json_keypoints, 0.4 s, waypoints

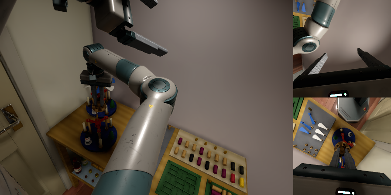R 525 230 1073, 0 0 -100, -57 82 0, 20. L 518 -37 1504, 87 -20 -44, 46 65 61, 128. Base. Camera 163 -259 1610, 66 40 -63, 60 -79 12
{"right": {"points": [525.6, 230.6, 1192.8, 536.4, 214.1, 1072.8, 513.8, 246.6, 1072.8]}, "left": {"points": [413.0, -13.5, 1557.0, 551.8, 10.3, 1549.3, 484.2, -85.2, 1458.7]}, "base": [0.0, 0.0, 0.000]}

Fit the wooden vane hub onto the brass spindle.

{"right": {"points": [511.3, 234.9, 1192.2, 516.2, 226.1, 1072.2, 504.5, 242.9, 1072.2]}, "left": {"points": [413.4, -13.8, 1556.9, 552.2, 9.9, 1549.2, 484.5, -85.5, 1458.5]}, "base": [0.0, -0.1, 0.000]}
